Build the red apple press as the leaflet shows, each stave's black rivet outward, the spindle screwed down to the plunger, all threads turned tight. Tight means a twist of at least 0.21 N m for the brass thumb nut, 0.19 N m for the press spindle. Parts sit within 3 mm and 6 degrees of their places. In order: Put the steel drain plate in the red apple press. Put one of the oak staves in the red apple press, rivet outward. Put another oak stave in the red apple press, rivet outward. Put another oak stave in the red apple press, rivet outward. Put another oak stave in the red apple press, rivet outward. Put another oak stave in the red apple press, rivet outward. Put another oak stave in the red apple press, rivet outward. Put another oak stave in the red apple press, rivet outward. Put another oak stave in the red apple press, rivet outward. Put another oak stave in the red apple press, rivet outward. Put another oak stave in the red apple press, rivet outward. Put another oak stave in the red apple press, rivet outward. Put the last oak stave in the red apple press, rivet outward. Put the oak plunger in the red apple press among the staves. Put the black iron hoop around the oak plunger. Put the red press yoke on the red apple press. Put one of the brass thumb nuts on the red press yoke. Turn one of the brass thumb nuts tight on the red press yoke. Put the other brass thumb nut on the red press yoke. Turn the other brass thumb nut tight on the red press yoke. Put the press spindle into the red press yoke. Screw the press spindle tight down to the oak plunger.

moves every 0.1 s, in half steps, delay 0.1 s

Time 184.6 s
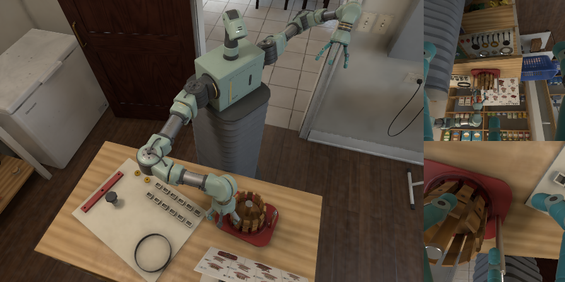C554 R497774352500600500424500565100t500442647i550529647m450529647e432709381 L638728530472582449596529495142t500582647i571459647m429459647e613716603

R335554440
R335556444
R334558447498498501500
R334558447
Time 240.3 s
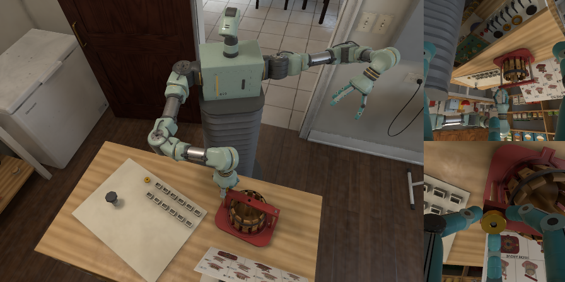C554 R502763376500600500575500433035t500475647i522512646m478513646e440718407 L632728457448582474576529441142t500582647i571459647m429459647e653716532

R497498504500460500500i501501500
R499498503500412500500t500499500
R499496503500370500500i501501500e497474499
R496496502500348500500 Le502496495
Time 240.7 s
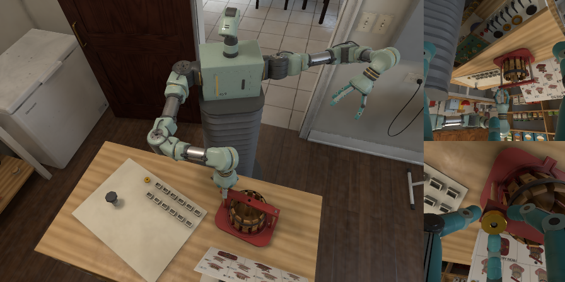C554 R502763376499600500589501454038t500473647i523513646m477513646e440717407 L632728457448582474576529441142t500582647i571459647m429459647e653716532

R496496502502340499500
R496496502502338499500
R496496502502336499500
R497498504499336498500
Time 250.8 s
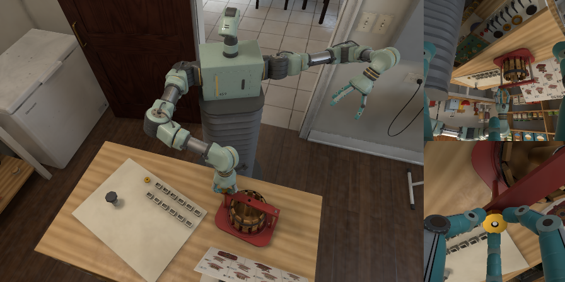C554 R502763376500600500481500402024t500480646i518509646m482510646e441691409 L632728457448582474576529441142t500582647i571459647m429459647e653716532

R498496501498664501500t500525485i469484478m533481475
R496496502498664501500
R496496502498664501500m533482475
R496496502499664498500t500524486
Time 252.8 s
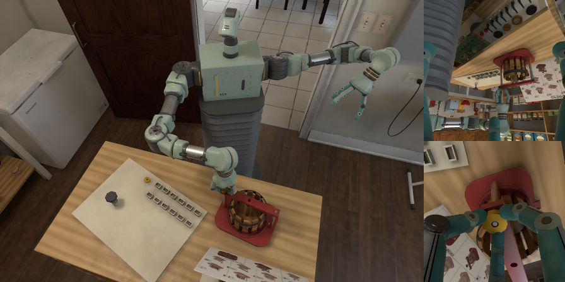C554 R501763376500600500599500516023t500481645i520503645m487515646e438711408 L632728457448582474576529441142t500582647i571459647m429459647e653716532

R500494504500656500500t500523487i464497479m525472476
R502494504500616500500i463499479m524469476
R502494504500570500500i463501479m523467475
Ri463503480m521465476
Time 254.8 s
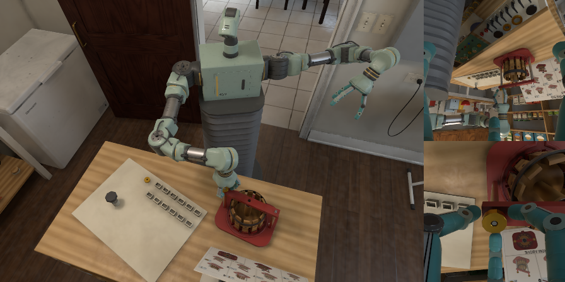C554 R502763376500600501555501416039t500473646i524513646m477515647e440719407 L632728457448582474576529441142t500582647i571459647m429459647e653716532

R496498502499396498500
R496498502500370500500
R496498502500358500500
R497496504500354500500
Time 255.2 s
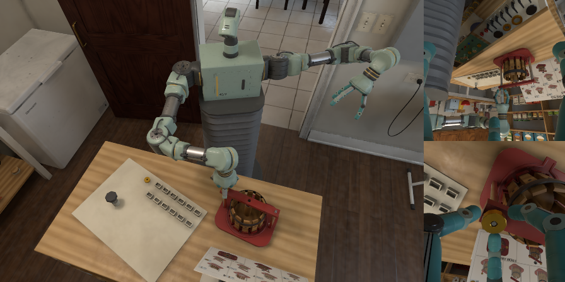C554 R502763376500600500589500455039t500473646i524514646m477514647e439716407 L632728457448582474576529441142t500582647i571459647m429459647e653716532

R497496504500354500500
R497496504499354498500
R496496502499354498500e500478500
R496498502500354500500
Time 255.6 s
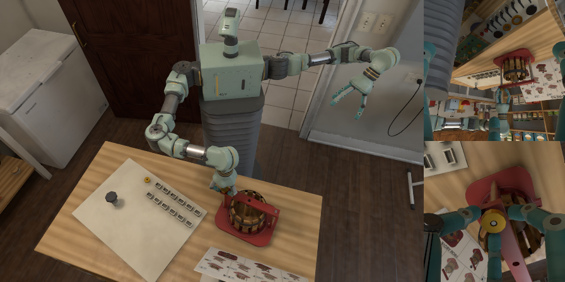C554 R502763376500600500595500531039t500473646i524514646m477514647e439710407 L632728457448582474576529441142t500582647i571459647m429459647e653716532

R498496501500354500500
R498498501500354500500
R499498503500352500500t500504500i494497500m504497500
R497498504500352500500i492495500
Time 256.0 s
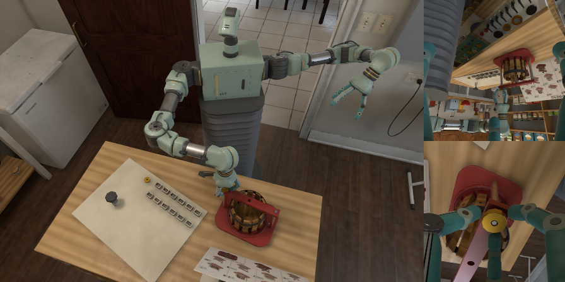C554 R502763376500600500546500589039t500473646i524514646m477514647e438706408 L632728457448582474576529441142t500582647i571459647m429459647e653716532

R497498504500376500500t500504500i495497500m504497500
R497496504500418500500t500504500i499500500m505497500
Rt500499500i499499500m502499500
Rt500506497i491495496m508496496
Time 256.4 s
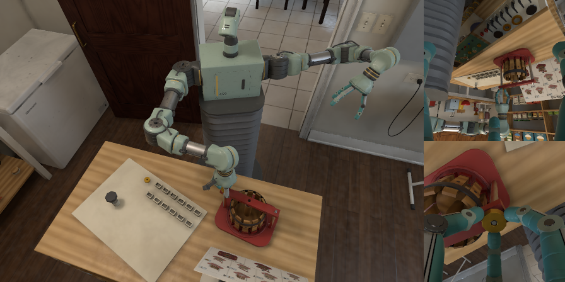C554 R502763376500600500486500599029t500477647i519511647m481510647e438702408 L632728457448582474576529441142t500582647i571459647m429459647e653716532

Rt500510495i486492493m513493493
Rt500509497i489493495m510495495
Rt500509497i488493494m511495495
R496496502499522498500t500514494i481489489m518491490
R496496502499564498500t500518491i476486485m522488486
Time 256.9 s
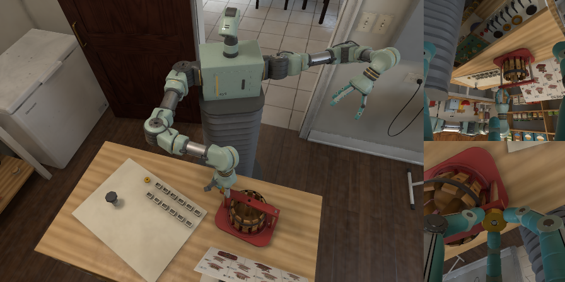C554 R502763376499600500482500598026t500478646i518510646m483509646e438702408 L632728457448582474576529441142t500582647i571459647m429459647e653716532

R496496502500602500500t500519491m523487486
R497496504500628500500t500521489i472485482m525485483
R497496504500636500500t500519490i472489483m522483484
R499496503500640500500t500517491i472494485m519480485
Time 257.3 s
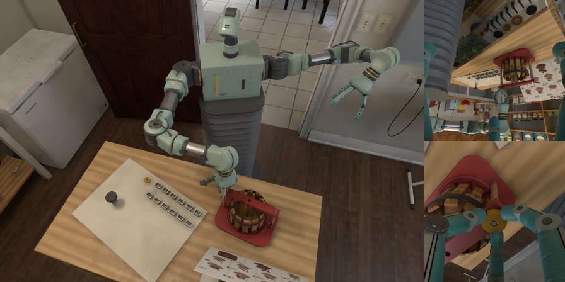C554 R502763376500600500523500597024t500480645i519505645m486514645e438704408 L632728457448582474576529441142t500582647i571459647m429459647e653716532

R499494503500642500500t500519490i468497483m519475483
R500494504500644500500t500522488i464499480m518469481e507534496 Le502500495
R503492501497642499500t500523487i465503481m518465478
R503494496498642501500i468504483m516463478
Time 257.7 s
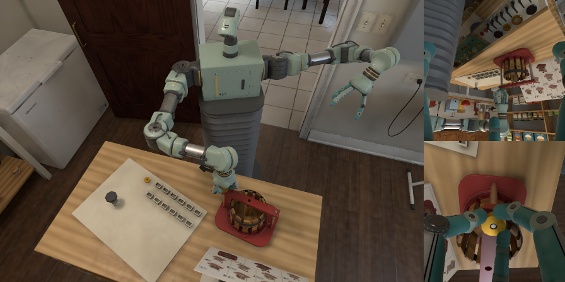C554 R501763377500600500583500556021t500481645i516498643m492520644e438708408 L631728457448582474576529441142t500582647i571459647m429459647e653716532

R504492494500620500500i471507485m512460478
R502492486497580499500t500522488i476497485m516474483
R500494482497542499500t500520490i480498488m506481493
Rt500518491i483500491m502483495
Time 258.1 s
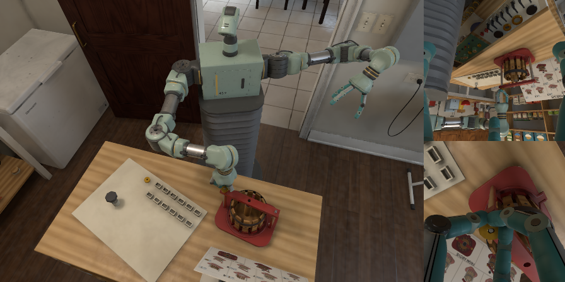C554 R501763379499600502600501493010t500484643i507494639m507512636e439713407 L632728458448582474576529441142t500582647i571459647m429459647e653716532

Rt500516493i485503494m496489500
Rt500513495i488506498m495494503
Rt500509497i492508501m492497505
R504498489496522500500t500505498i497511503m489500506
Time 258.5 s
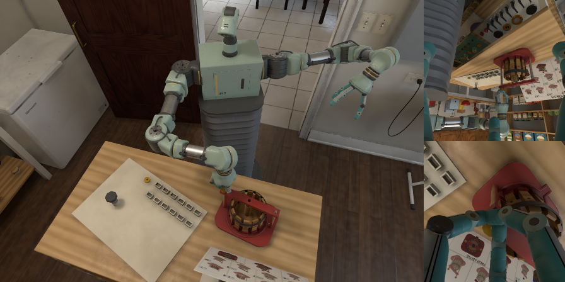C554 R501763378499600502599501485006t500485645i508492639m505503636e439713407 L631728457448582474576529441142t500582647i571459647m429459647e653716531

R504500491496562500500t500503498i498512503m488502506
R505502493497604499500t500502498i501509503m488503506
R506502495497630499500t500497499i506512504m484506507
R504502496497618499500t500492501i513516506m479510508
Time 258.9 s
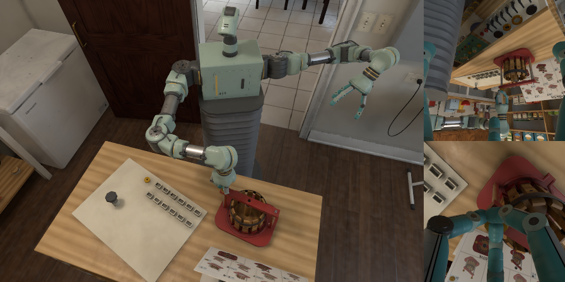C554 R501762377499600501592501461006t500483646i510491641m500502639e439714407 L632728457448582474576529441142t500582647i571459647m429459647e653716532

R504504496498580501500t500490501i516519506m478512508
R503504496498542501500i515519505m477514508
Ri508518502m478515507
Rt500499500i501508501m476517508
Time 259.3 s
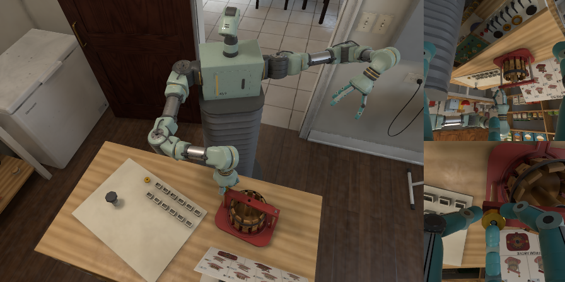C554 R502762377500600500561500421025t500474647i524507646m489503640e440717407 L632728457448582474576529441142t500582647i571459647m429459647e653716532

Ri497503500m477517508
Rm477517507
R493510499500472500500m476516507
R494512496500426500500m475516507
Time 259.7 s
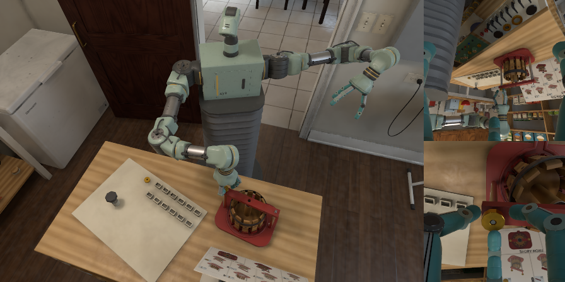C554 R502761377500600500559500419035t500472647i524515647m482511642e440717407 L632728458448582474576529441142t500582647i571459647m429459647e653716532

R496506500502378499500m495502502
R497496504502350499500m511492498
R498494505500338500500m515490498
R498496505500336500500m511493498e498470501
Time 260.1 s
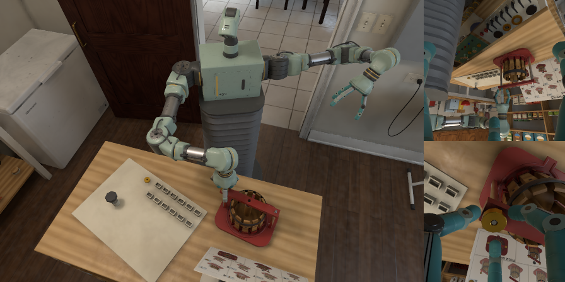C554 R502763376500600500590500457048t500472647i524514647m465521649e439715407 L632728456448582474576529441142t500582647i571459647m429459647e653716532

R497496504500334500500
R496498502500334500500
R496498502500334500500t500505500i496497500m505496499
R496498502500334500500m505497500
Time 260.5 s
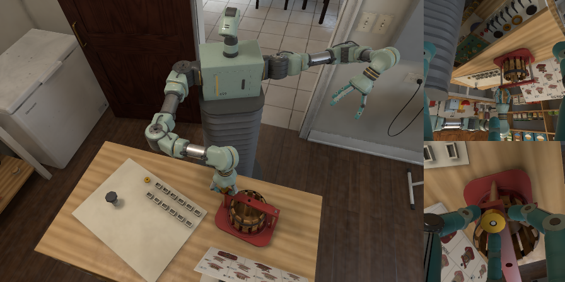C554 R502763376500600500590500543040t500472647i524514647m476515647e438709407 L632728457448582474576529441142t500582647i571459647m429459647e653716532

R496498502500360500500t500505500i496497500m505497500
R497496504500406500500t500505500i496497500m505498500
Rt500505500i496498500m505497500
Rt500503499i497498499m505497498
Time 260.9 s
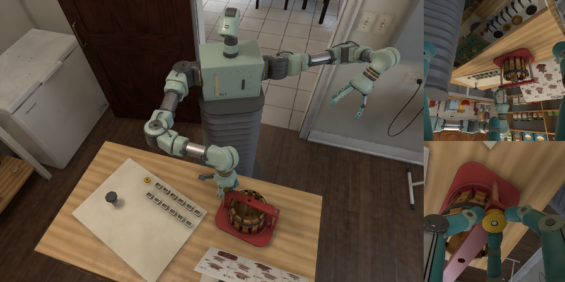C554 R502763376499600500535500594029t500478647i520511647m480512647e438704408 L632728457448582474576529441142t500582647i571459647m429459647e653716532

Rt500509496i490494495m511494494
Rt500513493i485491491m517491490
Rm516491491
R499496503500520500500t500516492i482488489m520489489
